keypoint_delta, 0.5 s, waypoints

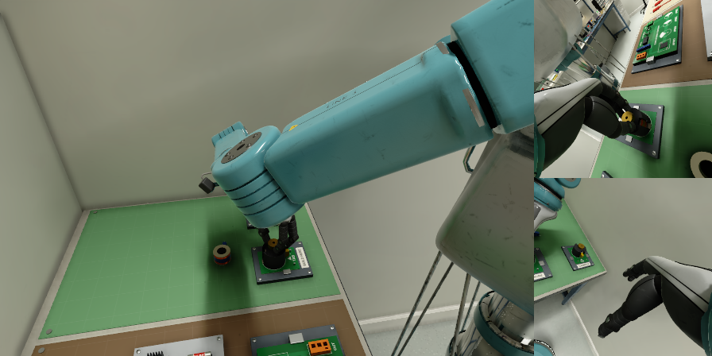R 227 353 630, 0 100 0, -56 0 83, 96, tips 15 -12 123, 21 106 124, 4 106 125. L 10 514 514, 0 100 0, -82 0 58, 16, tips 15 -29 124, 24 -60 125, 6 -60 125. Base. Camera 1434, -1 56 83, 100 1 0

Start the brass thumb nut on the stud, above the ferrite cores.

R500500500 L498500499527501500476501500t502485495i498510496m500506497 B500500500
